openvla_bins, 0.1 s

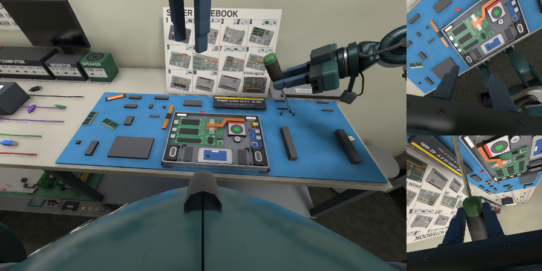R 204 -147 438, -74 6 67, -38 79 -49, 28. L -23 -171 289, -1 63 78, 65 60 -47, 50. Base. Head 0 52. Camera 440, 0 -62 -78

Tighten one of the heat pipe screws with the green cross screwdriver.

111 135 118 136 114 148 27 148 127 129 128 120 119 116 128 128 128 128 128
